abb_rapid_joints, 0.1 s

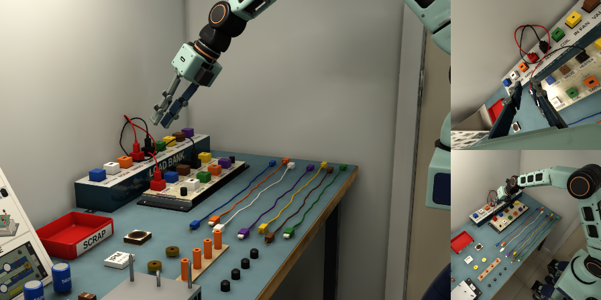R joints 7 36 5 90 26 23 0, 725 13 193, 54 18 -82, -32 -86 -40, 23. Torso joints 377. Base. Camera 20 1166 479, 41 -87 -27, -91 -42 -1
MoveAbsJ [7.3,36.5,4.7,89.8,26.3,23.3,0.0], vmax, fine, tool0;
g_MoveTo 23.0;
Set_torso [377.1];
Set_base [0.0,0.0,0.0];

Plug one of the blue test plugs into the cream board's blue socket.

MoveAbsJ [8.7,35.6,5.4,91.5,31.3,30.0,6.8], vmax, fine, tool0;
